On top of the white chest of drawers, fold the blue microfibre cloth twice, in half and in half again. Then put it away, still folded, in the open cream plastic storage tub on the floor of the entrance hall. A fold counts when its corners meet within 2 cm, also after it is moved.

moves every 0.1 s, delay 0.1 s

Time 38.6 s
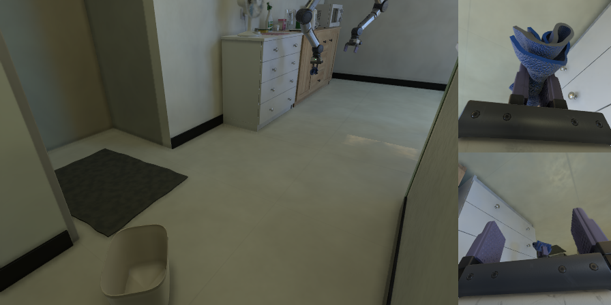C528 R785582919477596483558499418094e853485955 L689614858500600499404500529017e645504834

B481553511
B480556512
B480559512
B480562513
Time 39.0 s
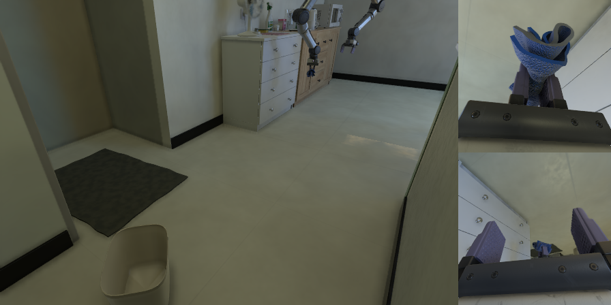C528 R770582901477596482561499420094e838485940 L675614837500600499403500526017e634504812

B479565513
B478567514
B479569514
B479572515
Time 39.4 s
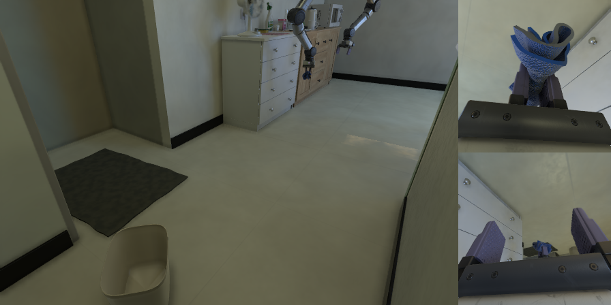C528 R752582879478596481564499423094e818485921 L660614811500600499403500523017e619504785

B479574515
L499500500500499500500 B480575516
B481576516
L500500500 B481577516
